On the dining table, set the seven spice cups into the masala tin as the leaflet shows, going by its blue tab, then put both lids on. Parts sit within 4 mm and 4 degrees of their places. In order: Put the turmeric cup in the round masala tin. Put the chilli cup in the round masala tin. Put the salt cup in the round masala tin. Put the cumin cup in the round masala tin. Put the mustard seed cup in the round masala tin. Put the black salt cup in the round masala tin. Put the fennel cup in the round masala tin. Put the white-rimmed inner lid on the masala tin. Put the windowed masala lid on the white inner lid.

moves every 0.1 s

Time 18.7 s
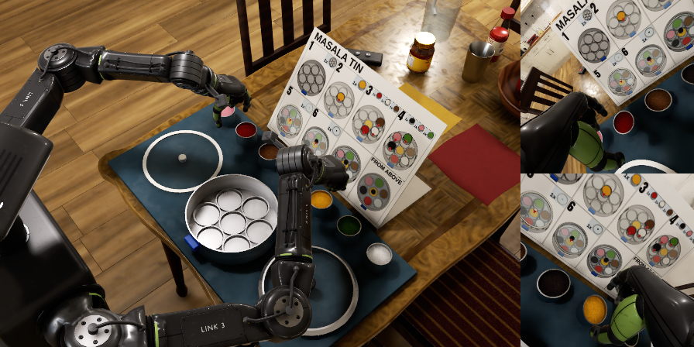C552 R541765447500600499577500564045t515506624i515588625m506544575r490540566l479539560e515735357 L488757501500600500423500436045t515494624i515412625m506456575r490460566l478461560e393717498

L499501503
hold
hold
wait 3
R500499498 L499497498
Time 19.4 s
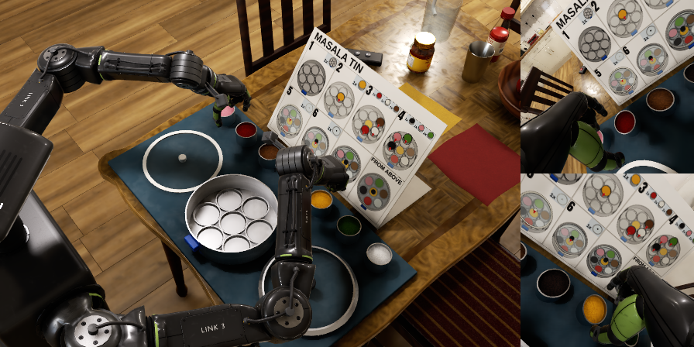C552 R541765447500600500577500563045t515506624i515588625m506544575r490540566l479539560e515735357 L488757501500600500423500436045t515494624i515412625m506456575r490460566l478461560e393717498

hold
hold
hold
R500510499
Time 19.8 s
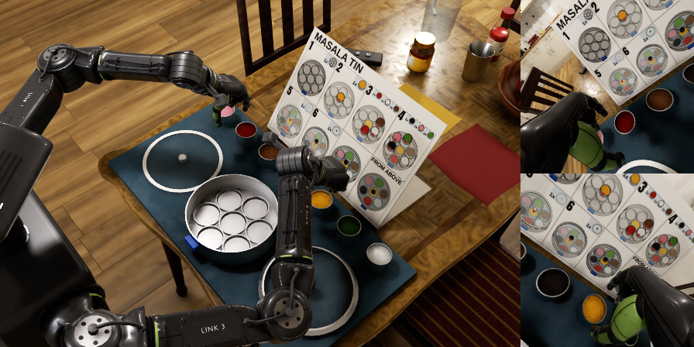C552 R541765447500600500577500563045t515506624i515588625m506544575r490540566l479539560e515735357 L488757501500600500423500436045t515494624i515412625m506456575r490460566l478461560e393717498

R500521499
R500524499
R500519500t500506500i500495500
R500511500
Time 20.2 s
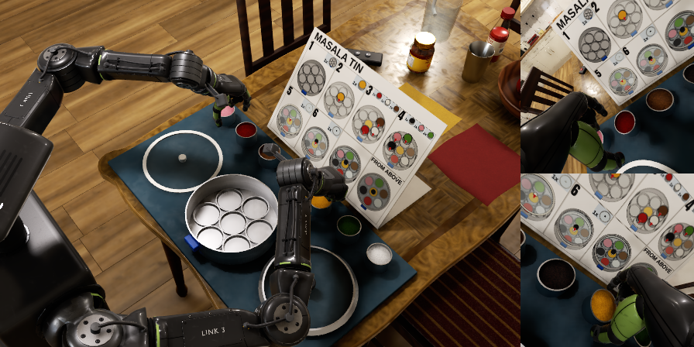C552 R542775447500600500577500563041t515508624i515585625m506544575r490540566l479539560e514739356 L488757501500600500423500436045t515494624i515412625m506456575r490460566l478461560e393717498

R500504499t500506500i500495500
R500500499t500505500i500495500
R499500499i500495500
Rt500503500i500495500
Rt500502500i500497500m500500499
Rt501506500i501493500m500500497r500500498l500500498
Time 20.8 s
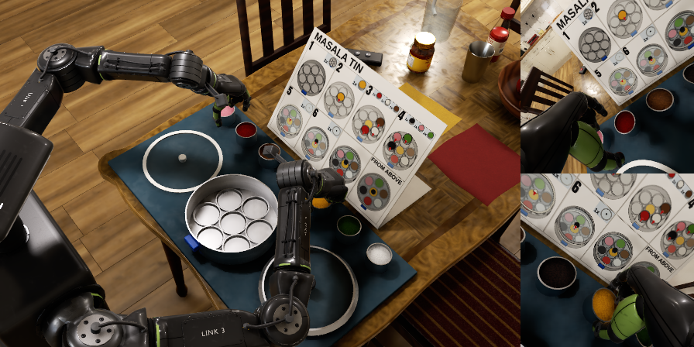C552 R542776447500600500577500563034t515513624i515581625m506544574r490540566l479539560e514740356 L488757501500600500423500436045t515494624i515412625m506456575r490460566l478461560e393717498

Rt501511499i502488499r500500497l501500497
Rm500500497
Rt501512499i501487499m500500497r500500497l501501497
Ri501487498m500500497r500500497 L500499500500501500500
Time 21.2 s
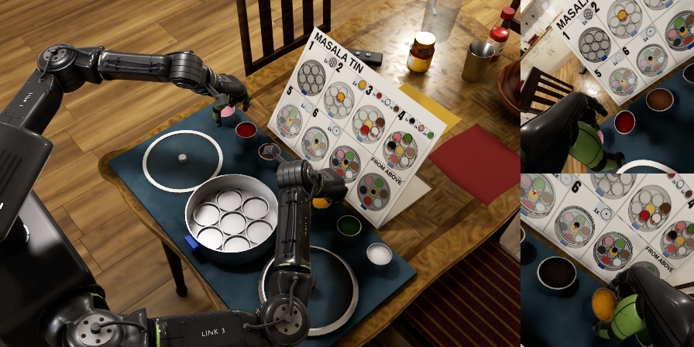C552 R542776446500600500577500563032t515514624i515580626m506544570r490540562l479540556e514740356 L488757501500600500423500436045t515494624i515412625m506456575r490460566l478461560e393717498

Rm500500497l500500498 L504502501500507500500
R499498500m500500497r500500497l500500498 L508506502500512500500
R499490500 L509507502500514500500
R499479499m500500497r500501497l500501498 L508507502500515500500
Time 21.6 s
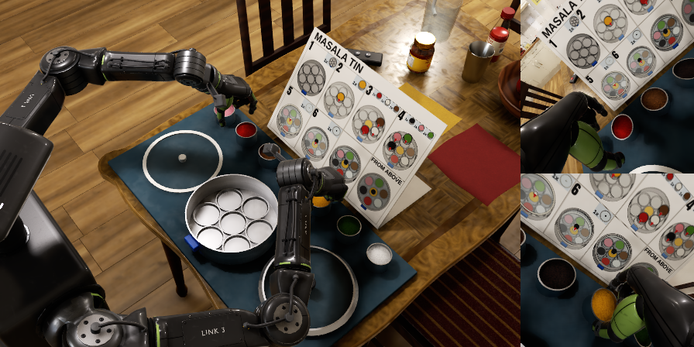C552 R542774447500600500577500564033t515514625i515579625m506544567r490540559l479540554e514740356 L491760502500600500413500451045t515494624i515412625m506456575r490460566l478461560e394719498

R497464498 L508506502500515500500
R491457497m500500497r500501498l500501498 L508505502500515499500
R475464494 L508506502500515499500
R458477491e502493495 L508506503500513500500
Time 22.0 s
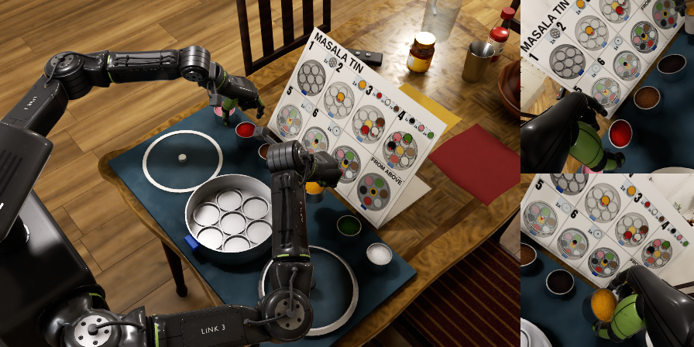C552 R534759445500600500577500563033t515514625i515579625m506544563r490541557l478541552e515734356 L495763503500600500404500471045t515494624i515412625m506456575r490460566l478461560e396722497

R449491488m500501499r499501499l500501499e502498493 L505503502500508500500
R446499488
R445502487
R445502488500500501500r500502499
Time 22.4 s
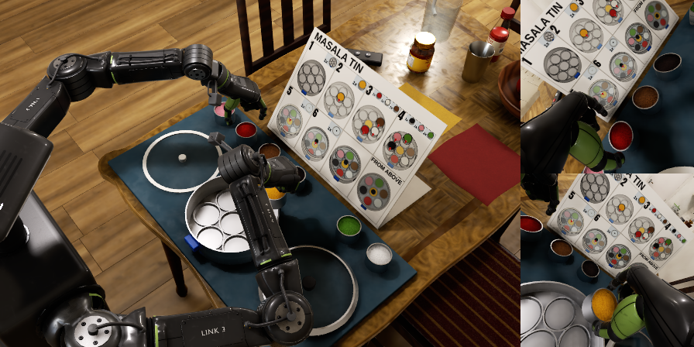C552 R514758441501600500577499563033t515514625i515579625m506545563r490542556l478542551e515734355 L496764504500600500403500476045t515494624i515412625m506456575r490460566l478461560e397723497

R446503488
R449503489e498497511
R458503491e500488509
R470501493e499486509
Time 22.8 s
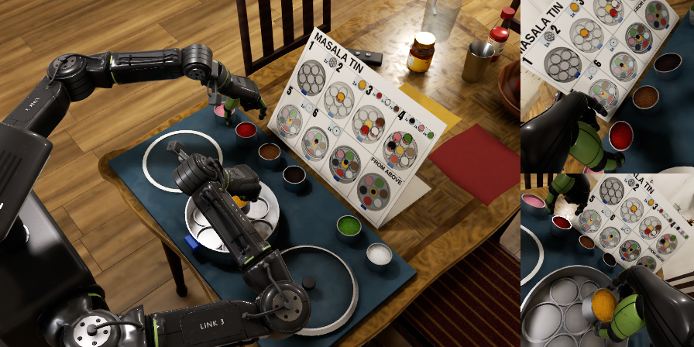C552 R492759436500600501577499563033t515514625i515579625m506545563r490543556l478542551e514733359 L496764504500600500403500476045t515494624i515412625m506456575r490460566l478461560e397723497

R484500495e500492504 L500499499
hold
R499500499
hold
hold
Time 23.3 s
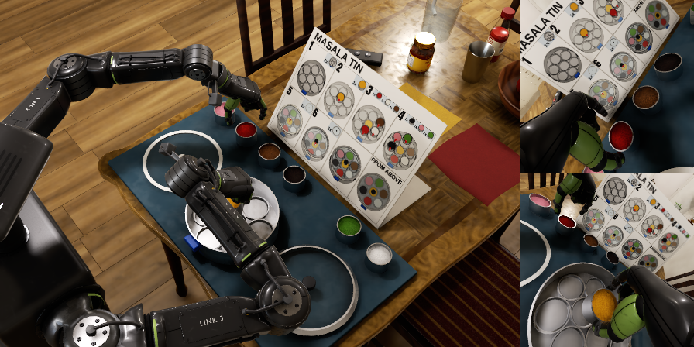C552 R490760435500600500577500563033t515514625i515579625m506545563r490543556l478542551e514731360 L496764504500600500403500476045t515494624i515412625m506456575r490460566l478461560e397723497

hold
R501511500 L499510499
R503524500 L499521500501500500500
R503528500 L499524500e499507500
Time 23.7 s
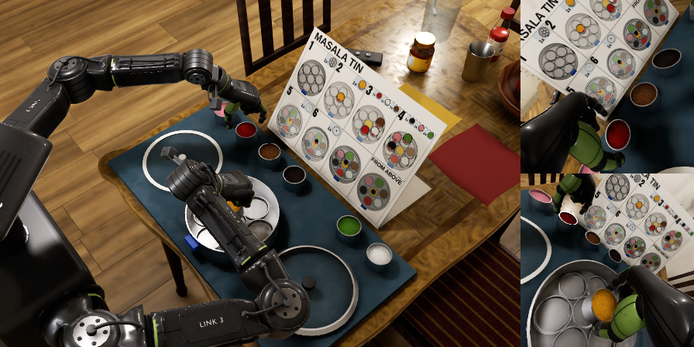C552 R490765435500600500577500563033t515514625i515579625m506545563r490543556l478542551e514734359 L496768504500600500403500476045t515494624i515412625m506456575r490460566l478461560e397725497

R501526500 L500519499t500494500i500505500e498505500
R499520499e499510496 L499510499e500505500
R499514499t501509499i500491499 L499504499t500494500i500505500
R499507499t500503500i500497500 Lt500495500i500505500
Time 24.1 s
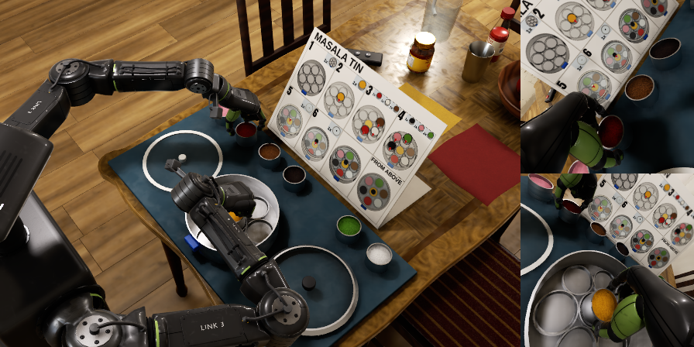C552 R490773436500600500577500563033t515514625i515579625m506545563r490543556l478542551e514739357 L496774504500600500403500476038t515490624i515417625m506456575r490460566l478461560e396727497

R500504499t500499500i500501500 L499502499i500505500
Rt500497500i501503500 Lt500497500i500505500
Rt500495500i500505500 L500500499t500498500i500503500m500500499
Rt500495500i500505500m500499505r500498504l500498503 Lt500494500i501507500m500500497r500499498l501500498
